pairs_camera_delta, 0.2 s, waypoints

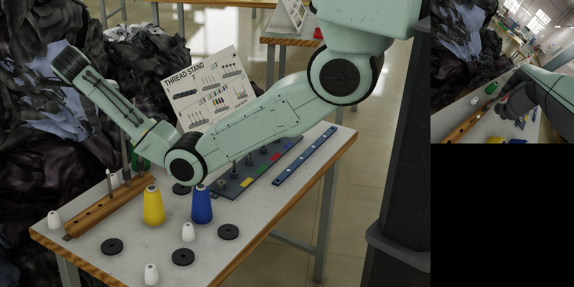R -308 -60 1375, 3 82 58, 23 -57 79, 9, tips 19 36 148, 21 76 150, 8 52 90, -13 49 79. Camera 1695, -1 -86 -51

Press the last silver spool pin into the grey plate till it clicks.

position x=+1 y=+46 z=+22 rotation rx=-0.4 ry=+0.0 rz=-0.1 thumb thumb_x=+0 thumb_y=+0 thumb_z=+1 index index_x=+0 index_y=+0 index_z=+0 middle middle_x=+0 middle_y=+0 middle_z=+0 ring ring_x=+0 ring_y=+0 ring_z=-1
